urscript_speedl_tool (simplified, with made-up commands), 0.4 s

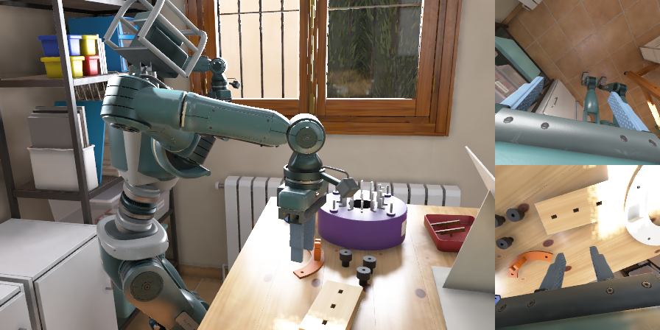R 88 352 693, -2 100 -1, -48 -2 -88, 42. L -111 278 1649, 0 100 0, 48 0 -88, 110. Base. Camera 465, -1 27 96, 100 3 0

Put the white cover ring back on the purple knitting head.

right: speedl(in_tool([0.007, 0.248, 0.081, 0.01, 0.00, -0.52]), a=5)
right: rq_move(158)
left: speedl(in_tool([0.000, 0.000, 0.000, 0.00, 0.00, 0.00]), a=5)
left: rq_move(0)
set_base([0.000, 0.000, 0.000])
